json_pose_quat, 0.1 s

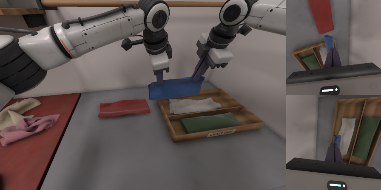R 605 -234 173, 37 0 -93, -92 -15 -37, 4. L 579 -73 172, 39 -20 -90, 92 14 37, 3. Base. Camera 157 0 411, 80 0 -60, 0 -100 0
{"right": {"position": [0.605, -0.234, 0.173], "rotation": [0.125, -0.745, 0.639, -0.142], "gripper": 0.004}, "left": {"position": [0.579, -0.073, 0.172], "rotation": [0.217, 0.653, 0.723, 0.060], "gripper": 0.003}, "base": [0.000, 0.000, 0.000]}

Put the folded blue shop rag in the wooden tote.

{"right": {"position": [0.618, -0.261, 0.170], "rotation": [0.130, -0.741, 0.640, -0.155], "gripper": 0.005}, "left": {"position": [0.592, -0.099, 0.170], "rotation": [0.235, 0.652, 0.718, 0.058], "gripper": 0.005}}
